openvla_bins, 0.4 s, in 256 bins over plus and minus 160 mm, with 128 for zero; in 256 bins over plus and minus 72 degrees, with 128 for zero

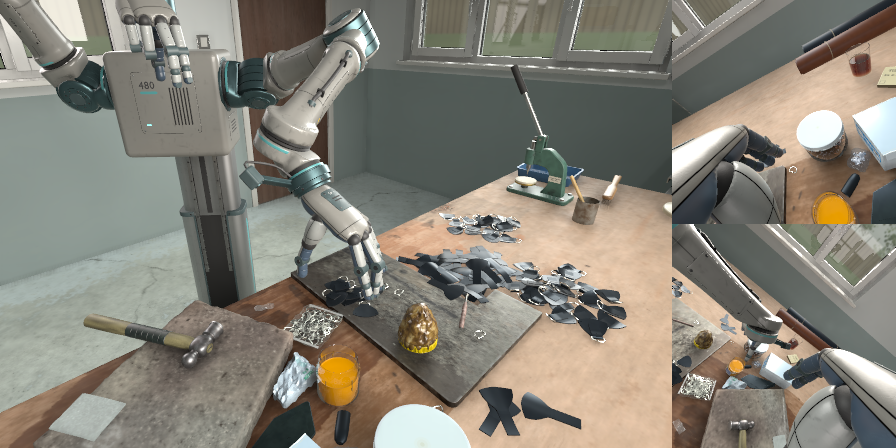R -265 -238 622, 1 90 44, 61 34 -71, 93, tips 15 -10 122, 24 103 119, 6 105 123, -9 32 78, -19 32 71. L -1 82 564, -7 94 34, -87 -22 44, 93, tips 15 10 122, 21 -103 119, 4 -105 123, -13 -106 119, -28 -102 98. Camera 527, -1 -90 -44

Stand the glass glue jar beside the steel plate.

128 128 128 128 128 128 255 128 128 128 128 128 128 128 128 128 128 128 128 128 128 128 134 132 134 135 142 126 255 128 128 128 128 128 128 128 128 128 128 128 128 128 128 128
